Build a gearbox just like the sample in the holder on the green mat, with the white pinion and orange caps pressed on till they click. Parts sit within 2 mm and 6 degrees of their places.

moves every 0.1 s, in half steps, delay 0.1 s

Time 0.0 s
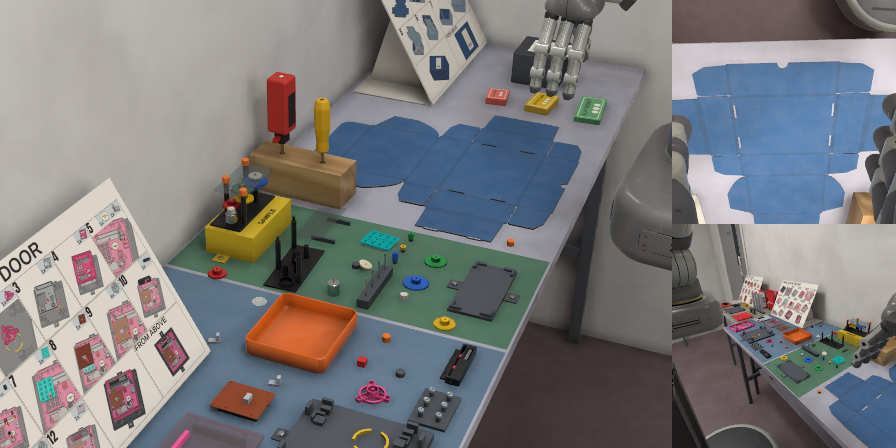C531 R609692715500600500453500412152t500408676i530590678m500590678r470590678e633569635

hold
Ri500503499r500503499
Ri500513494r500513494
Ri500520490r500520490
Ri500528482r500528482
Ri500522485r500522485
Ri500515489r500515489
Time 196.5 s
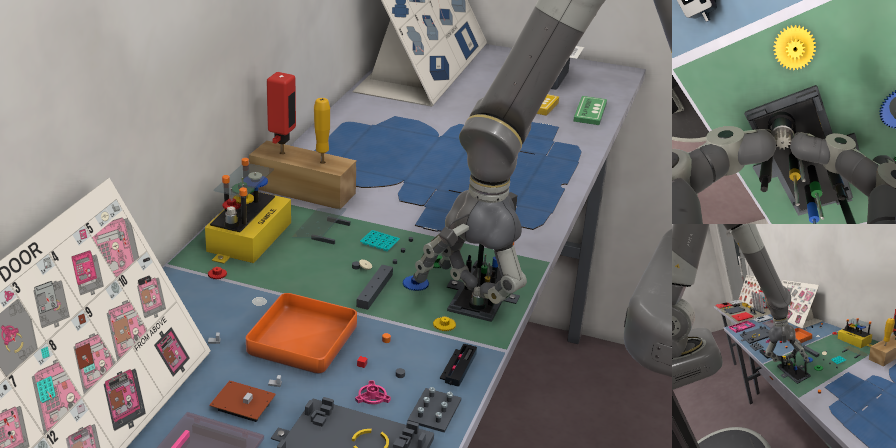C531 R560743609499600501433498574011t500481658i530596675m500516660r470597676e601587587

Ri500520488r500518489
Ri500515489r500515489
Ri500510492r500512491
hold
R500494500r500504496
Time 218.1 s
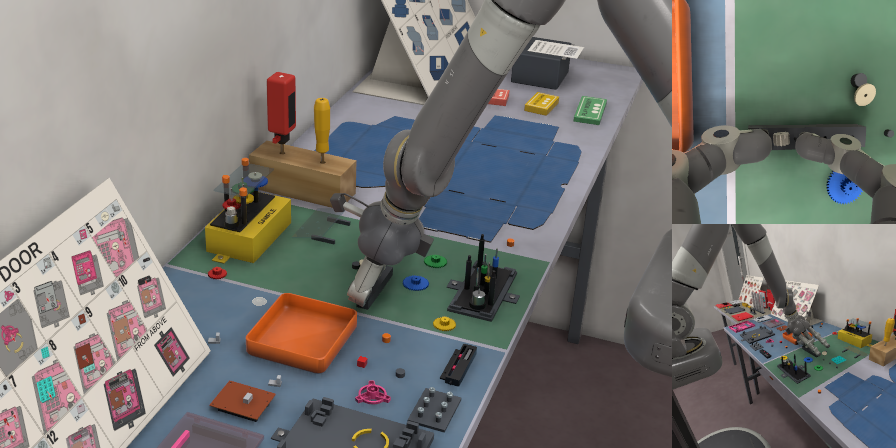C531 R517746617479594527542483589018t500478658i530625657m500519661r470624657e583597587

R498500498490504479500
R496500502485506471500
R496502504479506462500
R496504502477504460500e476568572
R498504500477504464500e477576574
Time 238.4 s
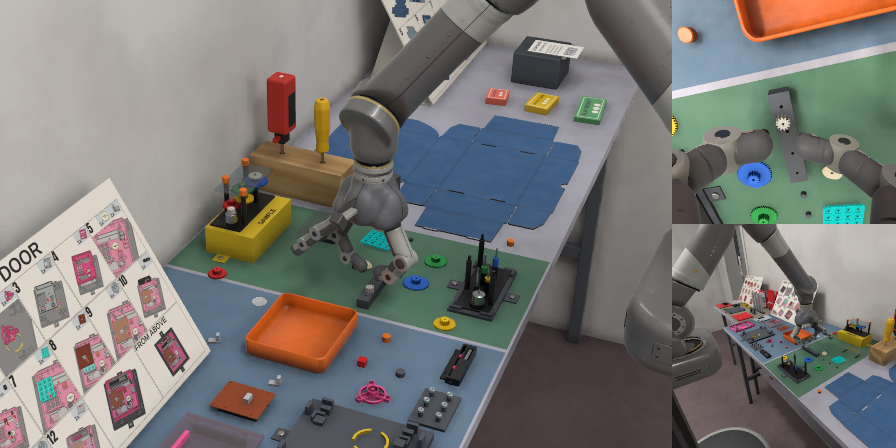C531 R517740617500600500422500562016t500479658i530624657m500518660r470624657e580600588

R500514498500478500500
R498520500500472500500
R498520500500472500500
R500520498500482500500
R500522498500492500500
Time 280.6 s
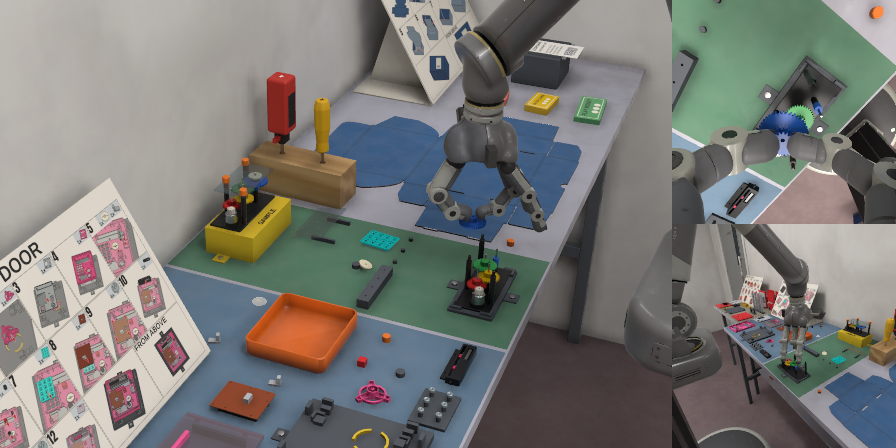C531 R560720629499600501600501508005t500484658i530602673m500513660r470600674e603583573

R546488502500556498500
R532502501498538500500
R518514500498522500500i500498501r500498501
R508512501
hold
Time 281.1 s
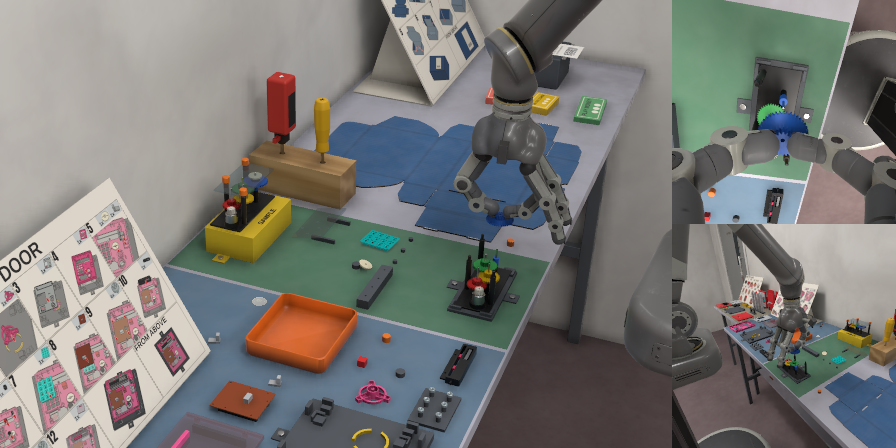C531 R570720629500600500595500469005t500484658i530598675m500513660r470596676e608581571

R500500500502500498500
hold
hold
hold
R500522502498498500500
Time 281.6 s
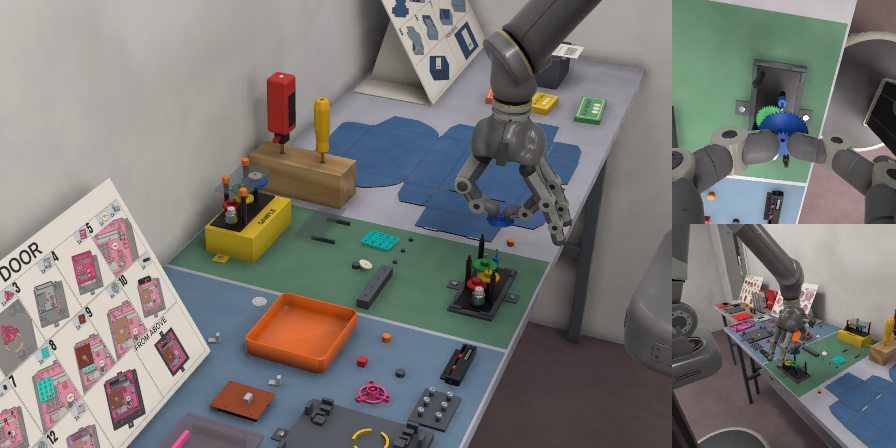C531 R570720629500600501595500469005t500484658i530598675m500513660r470596676e608581571

R500542504498498502500
R499550506
R502546502
R500534498500500502500
R498520496
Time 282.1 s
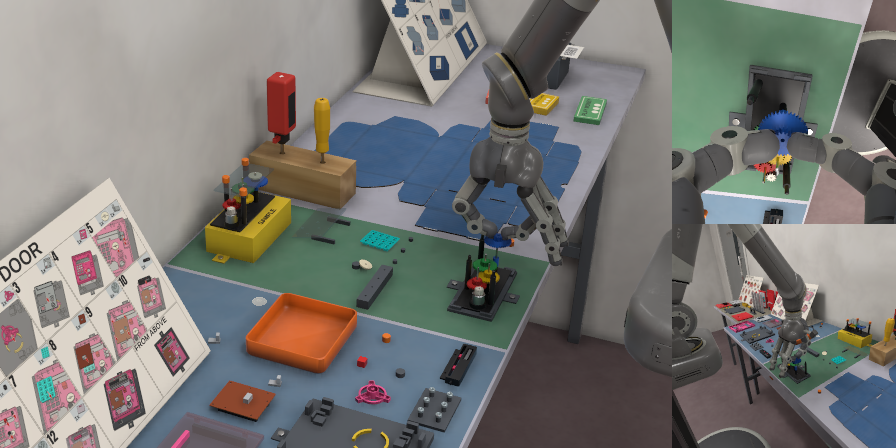C531 R570731630500600499595500470005t500484658i530598675m500513660r470596676e599585575

R500512498
R500510498
hold
hold
hold
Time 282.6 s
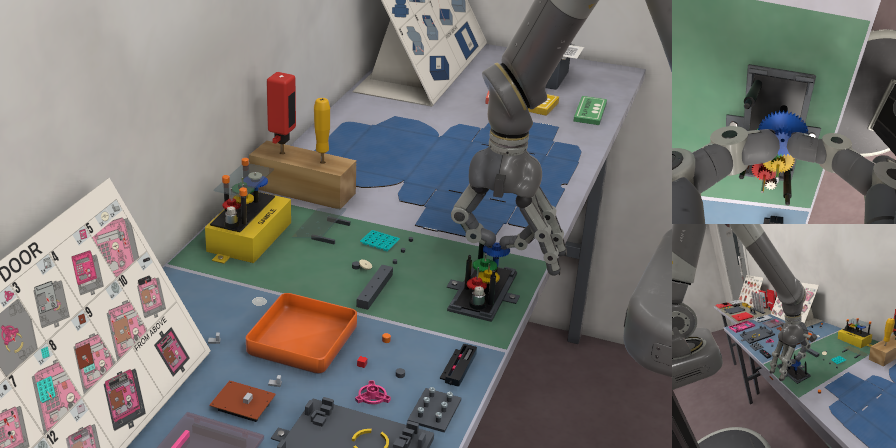C531 R569734629499600499595501470005t500484658i530598675m500513660r470596676e597586577

hold
R500510500
R500520500
R500520500
R500512500
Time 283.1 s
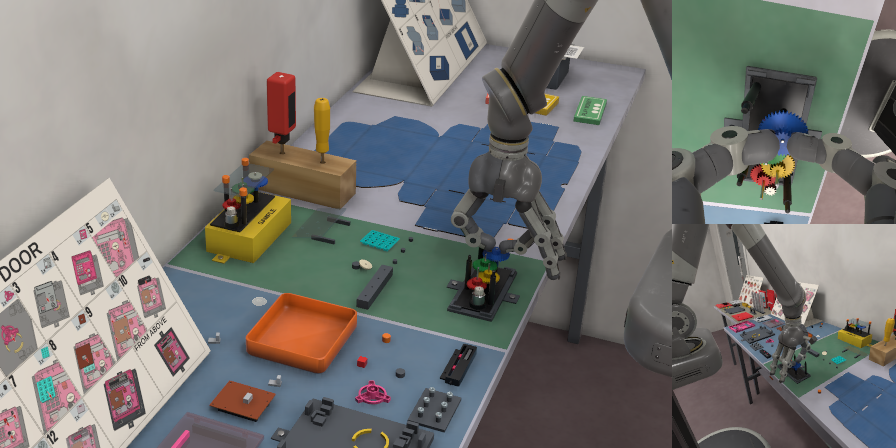C531 R569737629499600499595501470005t500484658i530598675m500513660r470596676e595587578

R500506500
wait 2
Ri500499500m500493497
Rt500502499m500497499
Rt500499500i500501500m500501500
R500500500t500498500i500501500m500502500
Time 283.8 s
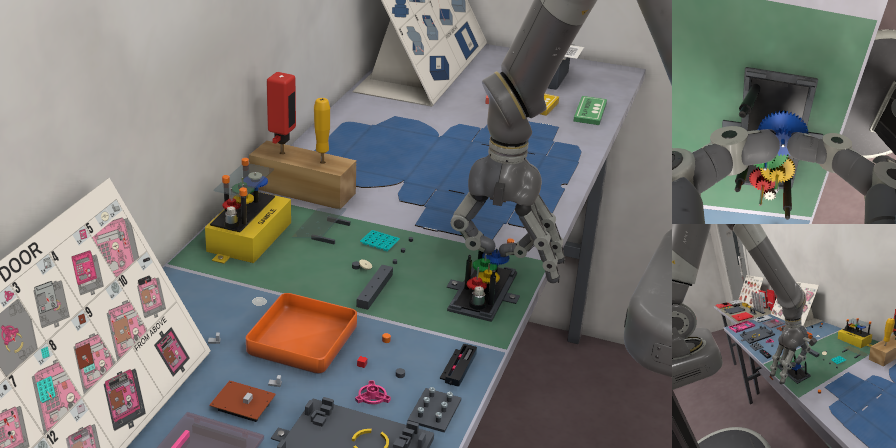C531 R569738629499600499595501470005t500484658i530597676m500513660r470596676e594588578

Rt500496500m500503500
Rm500503500
Rt500498500i500512493r500513493
Ri500515491m500502500r500520488
Ri500516490r500520487
Ri500513490r500514490
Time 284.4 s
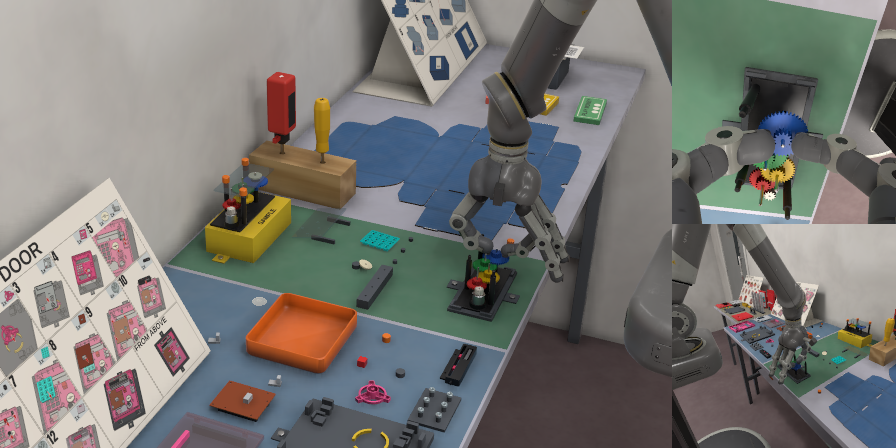C531 R569738629499600499595501470012t500481658i530609669m500517660r470609669e594588578

Ri500511491r500511491
Ri500510492r500508494
Rr500506495
Rt500498500m500502500
R500484500498498500500t500495500m500505500
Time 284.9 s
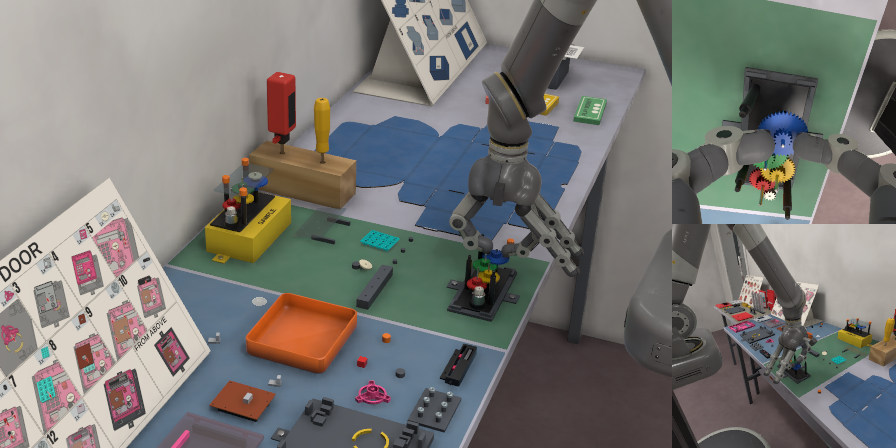C531 R569738629499600499595501470013t500480658i530624658m500517660r470624658e594588578

R498460500498494500500m500505500
R490454501498476500500
R482466504498452500500
R475486508496434498500
R471500507494428497500
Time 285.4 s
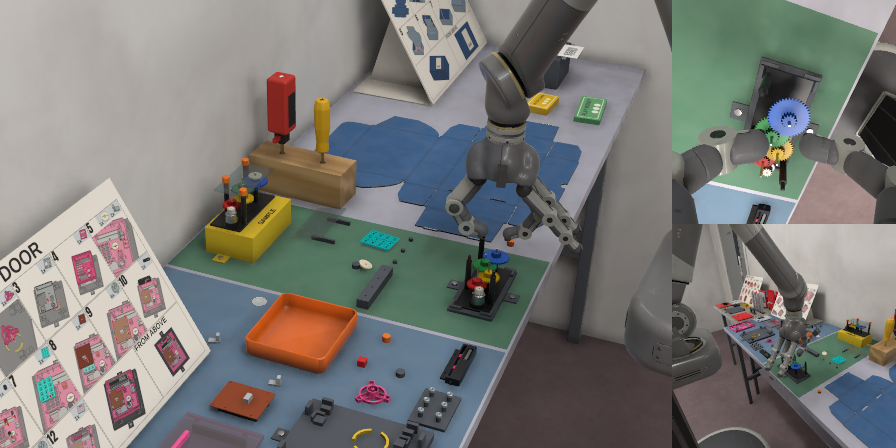C531 R567730630499600498599500490023t500476658i530625657m500522660r470625657e600585576

R471508506494426497500
R471508506496426496500e484512527
R471508506496426496500e486512525
R471508506496426498500
R471510506498426496500
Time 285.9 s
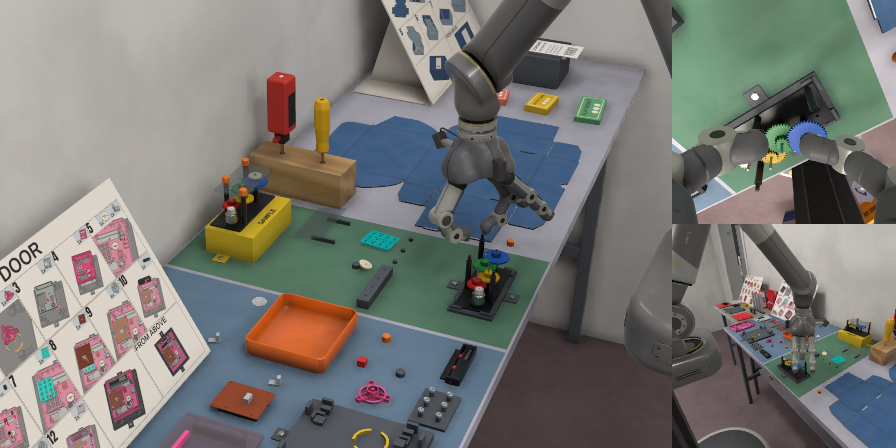C531 R559731631506600496582498557023t500476658i530625657m500522660r470625657e595588582

R471508506498426496500
R470508503498426496500
R471508506500426496500
R471508506500426496500
R474508504502426496500
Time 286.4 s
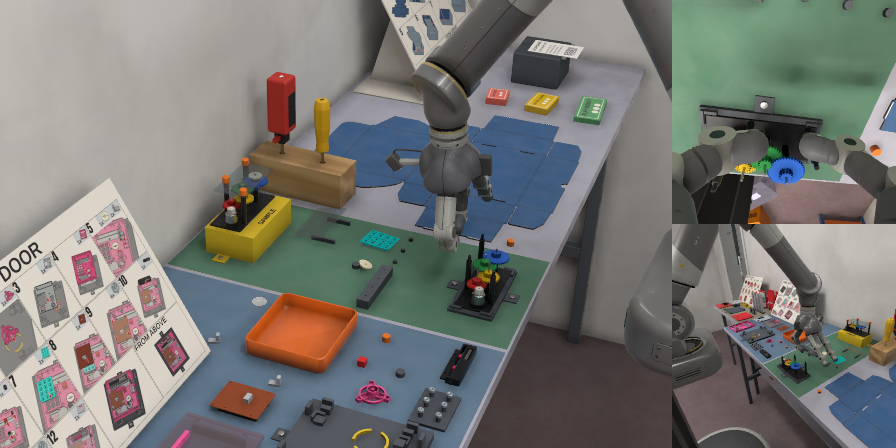C531 R551733633512599501523497597023t500476658i530625657m500522660r470625657e591592586

R474508504502428496500
R472508504502428496500
R472508504504426496500
R474508504504426496500
R474508504504426498500
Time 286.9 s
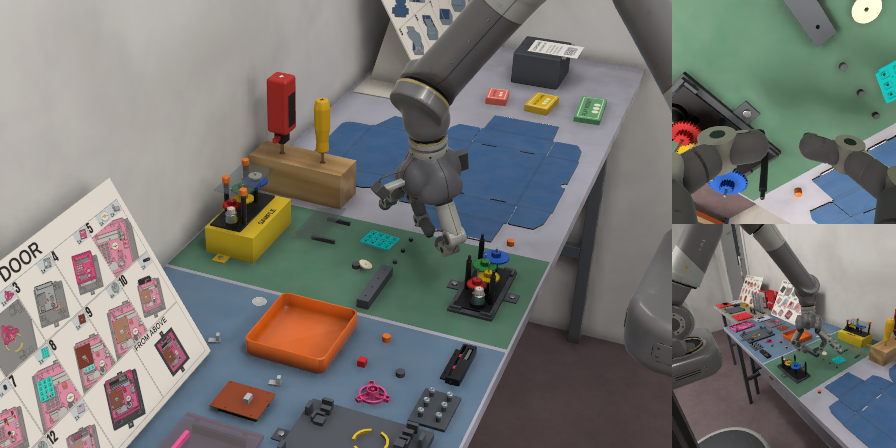C531 R544736634512599512453495588023t500476658i530625657m500522660r470625657e588594587

R473508506504426498500
R475508506506426501500
R476508504506426501500
R475508506506428501500
R475508506504428502500
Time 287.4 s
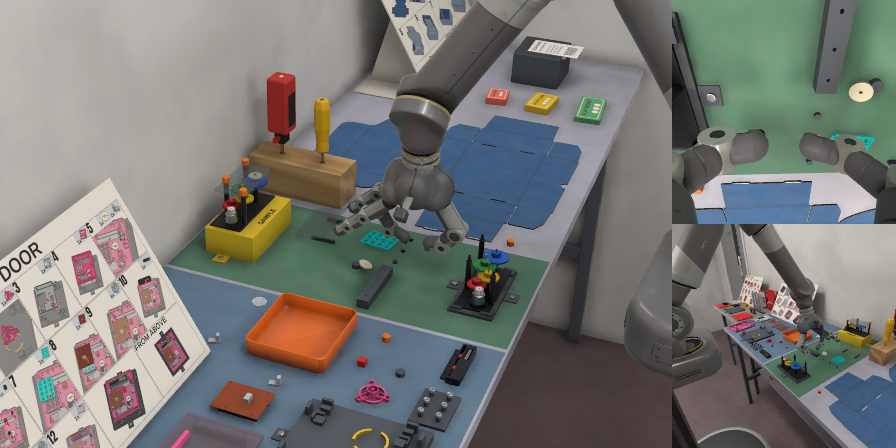C531 R536738636501598521406494534023t500476658i530625657m500522660r470625657e589594589

R475508506504426502500
R475508508504426502500
R473508508504426504500
R473508508504426504500
R475508508503426506500
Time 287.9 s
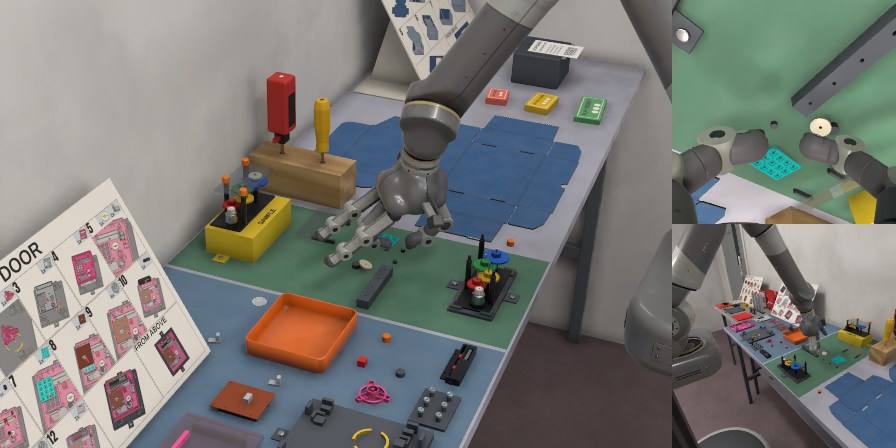C531 R528740637484597520407492464023t500476658i530625657m500522660r470625657e593595598

R475508508501426506500
R475508510499426506500
R473508510499426506500
R475508510499430506500
R477508508497436506500
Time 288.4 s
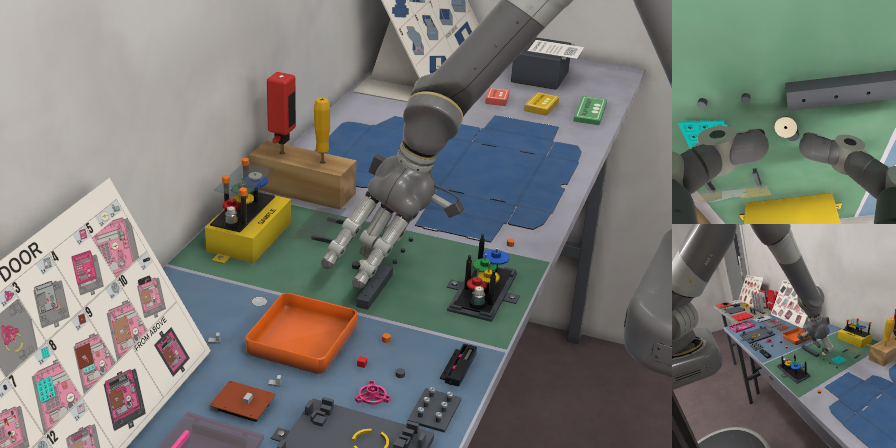C531 R521743639471595505455491411023t500476658i530625657m500522660r470625657e605603619

R481506506497448506500
R485504507498464504500
R492502501500480502500
R498502500500492502500
hold
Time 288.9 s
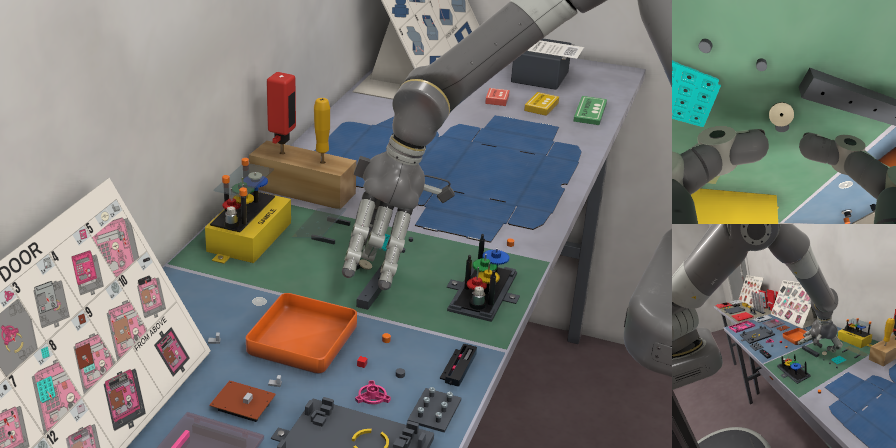C531 R516744641468594491496489401023t500476658i530625657m500522660r470625657e614616635

hold
R500518500504502498500
R500534500510504499500
R498534498
R500524498
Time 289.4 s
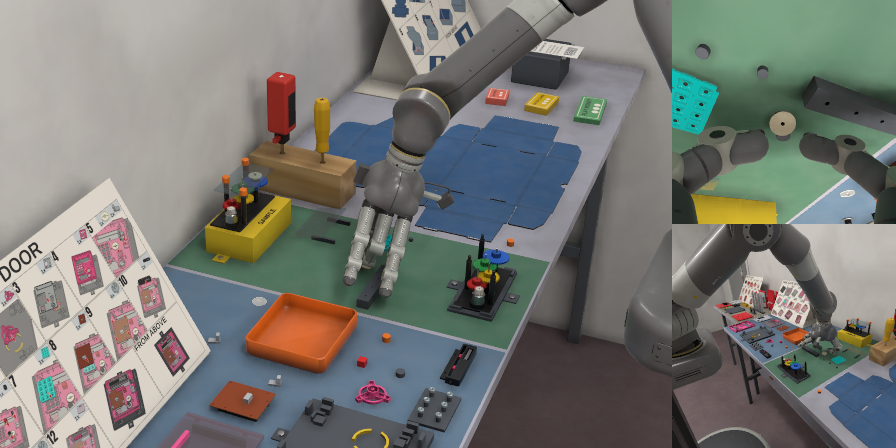C531 R516748641468595494496493400023t500476658i530625657m500522660r470625657e611616634

R502512500502500500500
hold
hold
hold
Rt500506500m500496500
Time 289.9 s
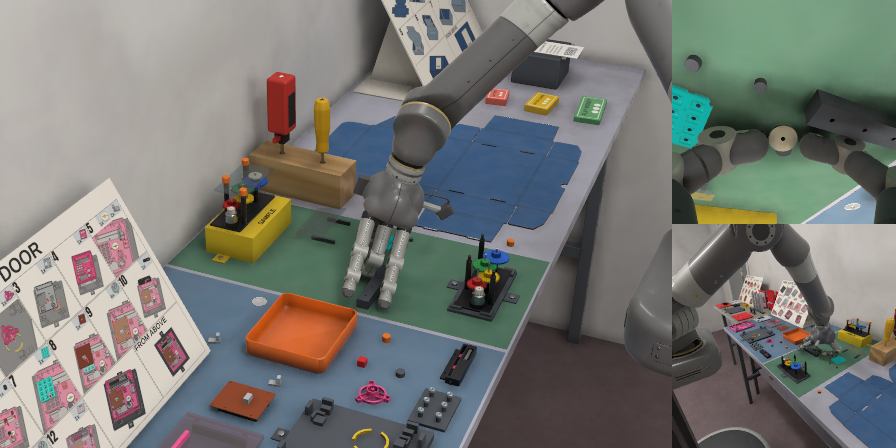C531 R516751640468595496495494400023t500476658i530625657m500522660r470625657e608616633

Rm500495500
Rt500506500m500495500
Rt500504500m500495500
Rt500498500m500499500
Rt500500499i500498501m500496498r500497503
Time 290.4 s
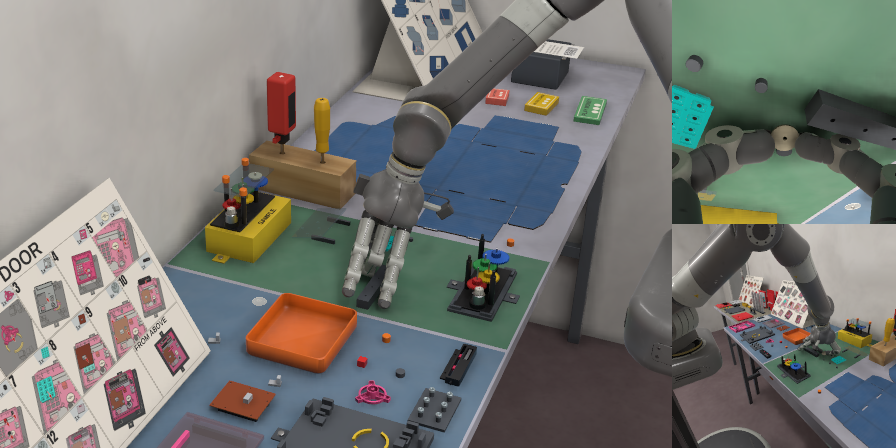C531 R516751641468595496495494400015t500481658i530625657m500519661r470625657e608616633

Rt500501498i500494505m500495496r500493506
R500494500t500503498i500492506m500494497r500493506
R500486500t500503499i500492506m500495498r500492506
R500480500i500492506r500492506
R500476500i500492505r500492506
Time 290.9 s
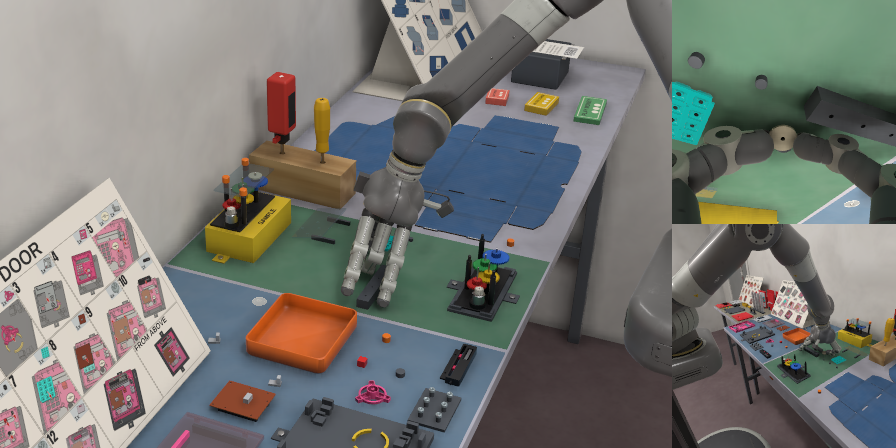C531 R516749640468595496495494400014t500480658i530617663m500517660r470618663e609616633

R500472500i500492505r500492505
R500472500i500492505r500493505
R500482500i500493504r500495503
Ri500494504r500495503
Ri500494503r500497501
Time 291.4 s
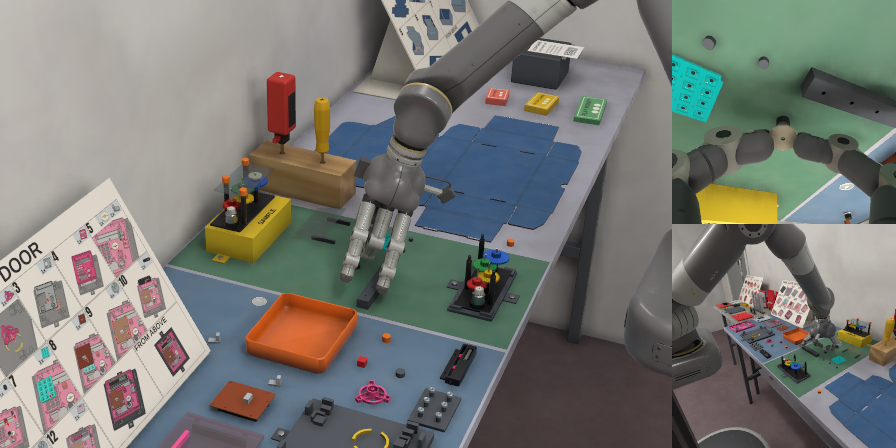C531 R516743641468595496495494400014t500480658i530606670m500517660r470607670e612612631

Rr500497501
R502498498500502498500r500497501
R514494497500514498500
R529490493498530496500
R547484488499546492500r500498501
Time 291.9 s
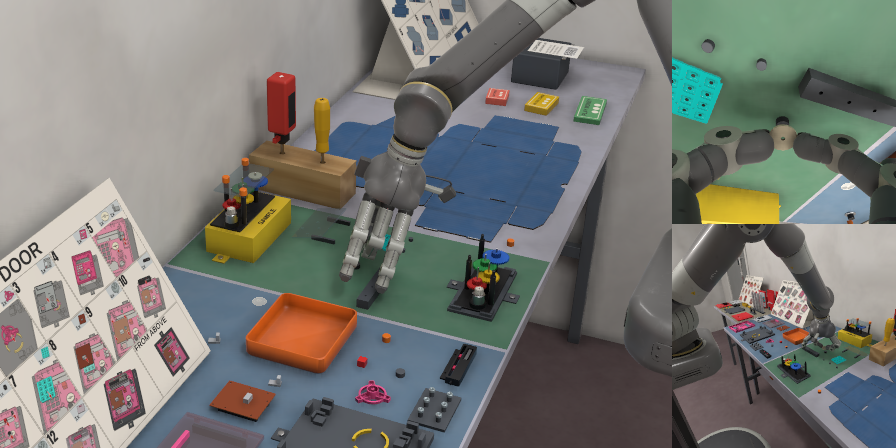C531 R517743640469595498491494401014t500480658i530600674m500517660r470602673e611610629

R560478485499560490500
R568474482497568488500e495438421
R572472482495572488500e501448426
R571474486493572489500e504454430
R570474484491572489500
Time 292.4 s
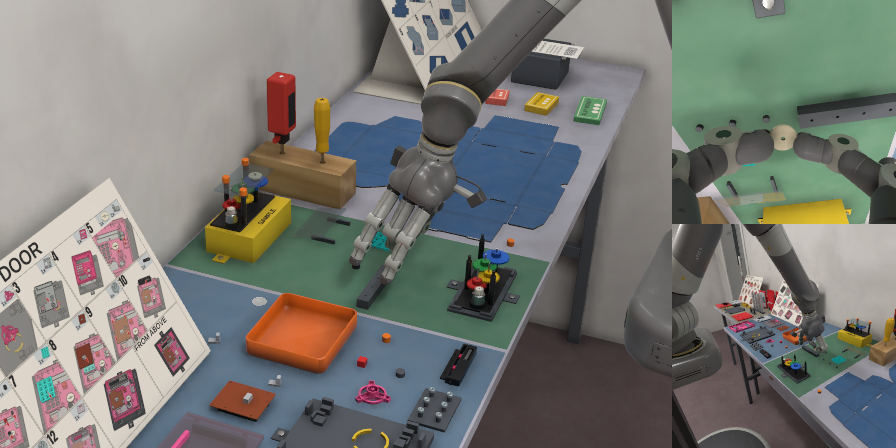C531 R534737637479597510438495422014t500480658i530600674m500518660r470600674e610595610

R572474484489574491500
R574474484489572493500
R574474484489572493500
R571474486486572495500
R568476486486568497500
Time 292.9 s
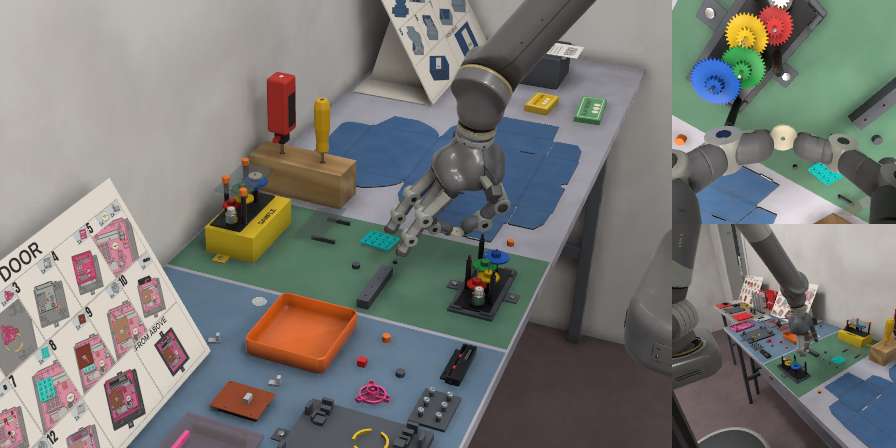C531 R554729632493599510402495481014t500480658i530600674m500518660r470600674e615585595

R561480489488560497500
R543496492492542499500
R525512494494524499500
R510512499
R504504500500502498500
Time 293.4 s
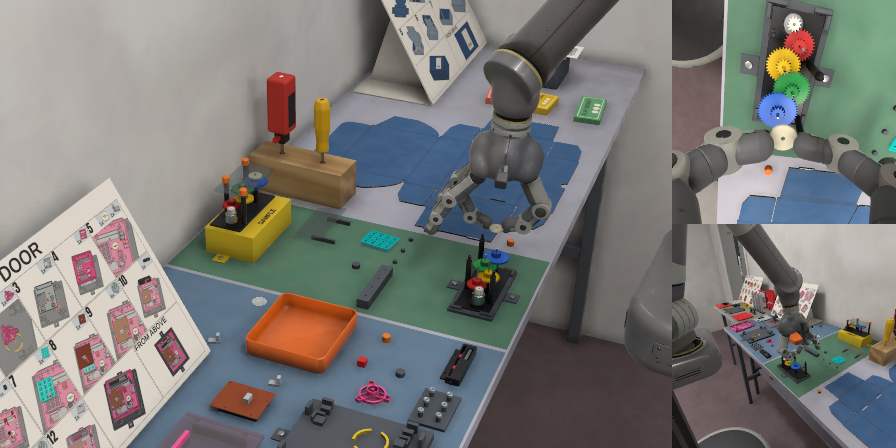C531 R569727629497600503405496530014t500480658i530600674m500517660r470600674e621582589

hold
R500500500500500500500
hold
hold
R498520496
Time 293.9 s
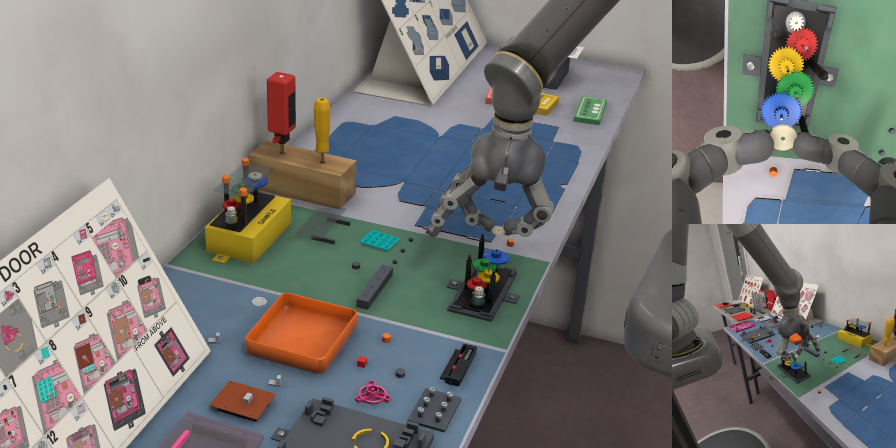C531 R569727630497600503405496530014t500480658i530600674m500517660r470600674e620582589

R498540496500500502500
R500538500
R502524502
R502514502
R500510502
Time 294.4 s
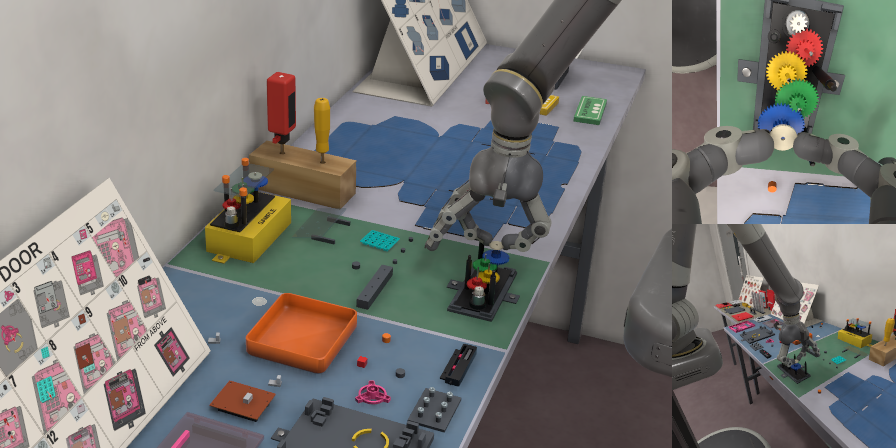C531 R569735629497600503405496530014t500480658i530600674m500517660r470600674e617585594

R500506502
hold
hold
hold
R500506500
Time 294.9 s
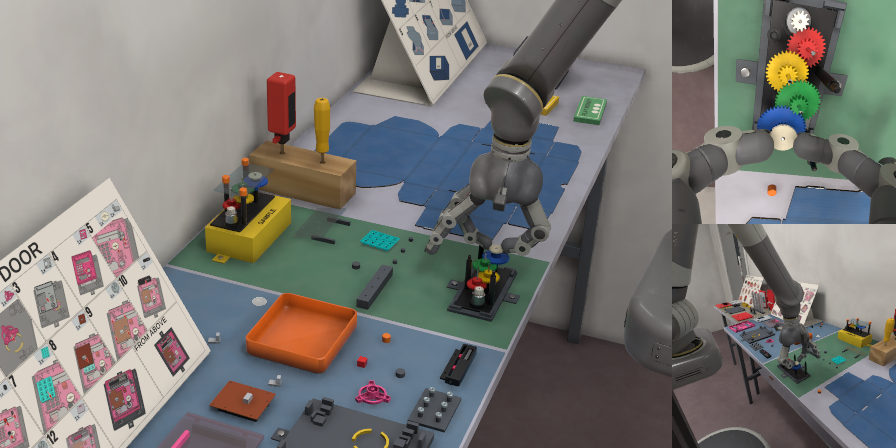C531 R569736630496600503405496530014t500480658i530600674m500517660r470600674e616585595

R500510500
hold
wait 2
Rt500502499
Rt500501499m500498499
Rt500499500m500501500
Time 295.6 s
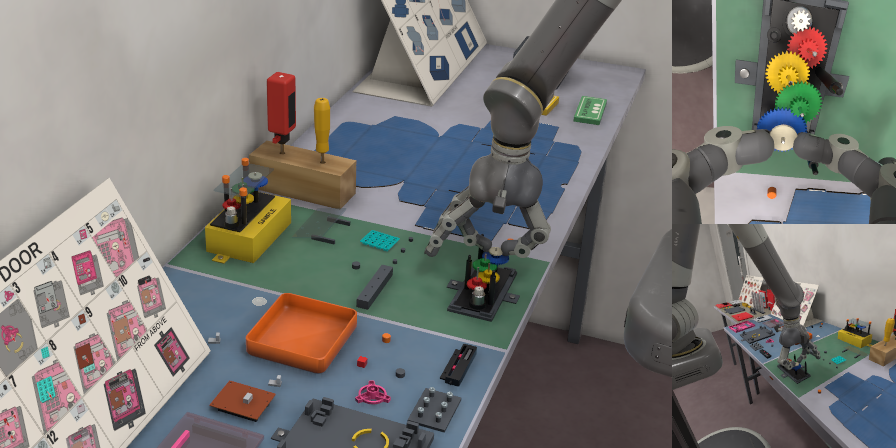C531 R569737630496600503405496530014t500480658i530600674m500518660r470600674e616586596

R500500500t500498500m500502500
Rt500496500m500504500
hold
Ri500512493m500503500r500512493
Ri500515491r500516490
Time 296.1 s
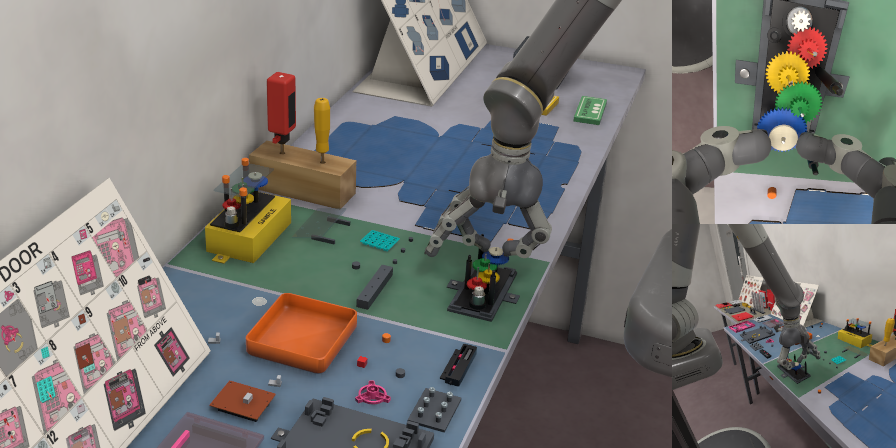C531 R569737630496600503405496530020t500477657i530600674m500521660r470600674e616586596

Ri500516490r500516490
Ri500512492r500513491
Ri500509493r500510493
Ri500508494r500507494
Rr500504496
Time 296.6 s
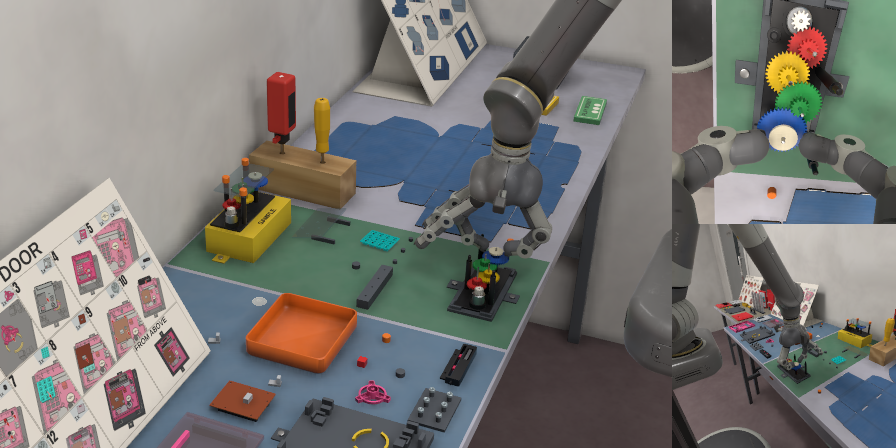C531 R569737630496600503405496530023t500476657i530620661m500522660r470622660e616586596

Rt500498501i500503497m500502500
R498486502t500491501m500508500
R491466507498500498500m500508500r500501499
R468464523496502496500t500493500
R440476545497504492500
